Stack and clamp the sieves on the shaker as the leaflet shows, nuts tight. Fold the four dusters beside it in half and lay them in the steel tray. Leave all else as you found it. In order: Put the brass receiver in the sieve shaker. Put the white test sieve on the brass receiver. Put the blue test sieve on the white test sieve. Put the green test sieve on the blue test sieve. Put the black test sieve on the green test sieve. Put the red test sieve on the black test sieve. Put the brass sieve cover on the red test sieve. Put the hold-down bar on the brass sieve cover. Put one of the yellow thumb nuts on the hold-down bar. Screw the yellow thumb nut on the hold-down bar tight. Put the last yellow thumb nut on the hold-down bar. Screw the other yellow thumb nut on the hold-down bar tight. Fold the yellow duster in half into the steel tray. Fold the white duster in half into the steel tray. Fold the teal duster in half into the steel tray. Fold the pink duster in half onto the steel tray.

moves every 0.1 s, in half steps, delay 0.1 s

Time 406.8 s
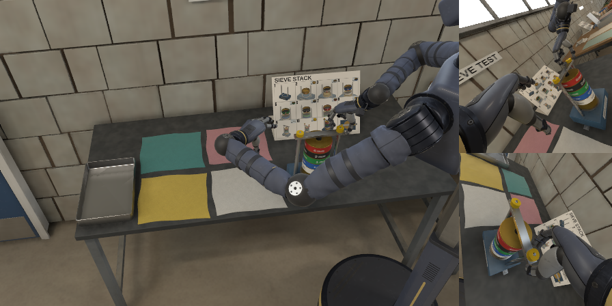C544 R599758553500600500420500559047t515516624i523577625m506578625r490541565l478540558e676704598 L524748529538582543446558439096t515512623i521394624m504394625r487393622l472396602e543718440

R501498499500472500500l501500501
R500500500500456500500r500500501e527466518
R500500500500446500500
R501500501500436500500l500499501
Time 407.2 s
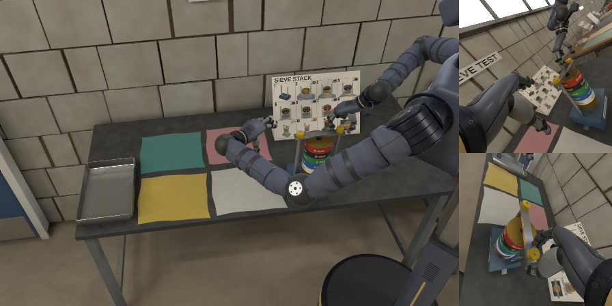C544 R599759553500600500407500538046t515516624i523577625m506578625r490540566l479540559e679700600 L524748529538582543446558439096t515512623i521394624m504394625r487393622l472396602e543718440

R501498501499428501500e531444520
R500498500499426501500
R500500500500426500500
R500500500499428499500
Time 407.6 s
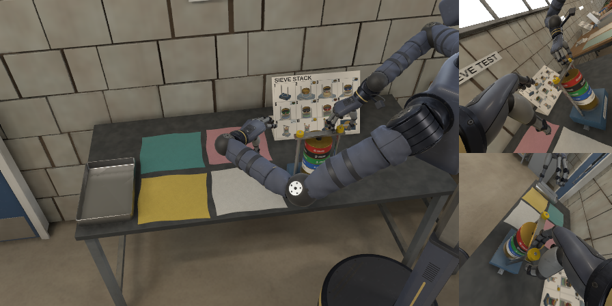C544 R600759553501600501403501477046t515516624i523577625m506578625r490540566l478539559e684686605 L524748529538582543446557439096t515512623i521394624m504394625r487393622l472396602e543718439

R499498501497432500500l501500500e463420512
R499498501499440501500
R499498501500448500500
R499500501500450500500e477490499
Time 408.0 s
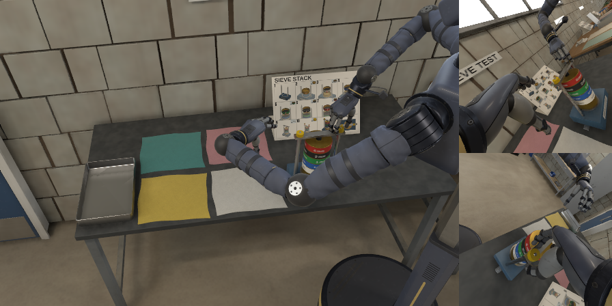C544 R599758553500600500423501436046t515516624i523577625m506578625r490540566l479539559e676671606 L524748529538582543446558439096t515512623i521394624m504394625r487393622l472396602e543718439

R499500501500442500500e492532497
R503500500499434499500
R501500499497428500500
R499500499499426501500
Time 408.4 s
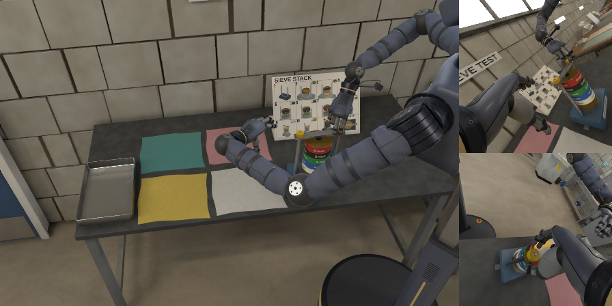C544 R600758554501600500455501411046t515516624i523577625m506578625r490540566l479539559e674676606 L524748529538582543446557439096t515512623i521394624m504394625r487393622l472396602e543718439

R499500499500426500500e448514487
R499500499500426500500
R499498499501424501500
R500500500500426500500e435498478
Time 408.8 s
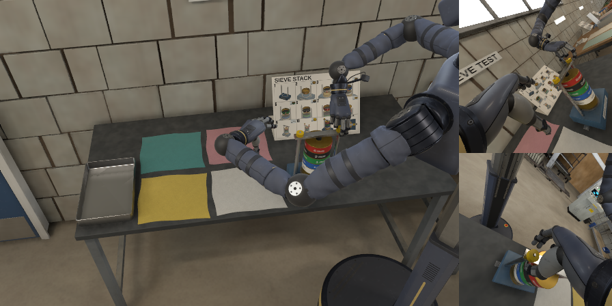C544 R599758553500600500518500402046t515516624i523577625m506578625r490540566l479539559e660682602 L524748529538582543446558439096t515512623i521394624m504394625r487393622l472396602e543718439

R501500501501434499500
R500500500501446499500
R499500499500462500500
R500500500501474501500
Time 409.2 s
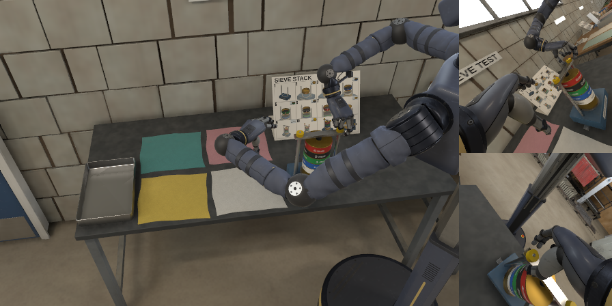C544 R599758553500600499556499417046t515516624i523577625m506578625r490540566l479539559e650681597 L524748529538582543446558439096t515512623i521394624m504394625r487393622l472396602e543718439

R501500501501486501500
hold
hold
hold
Rt500504500i500495500m500495500
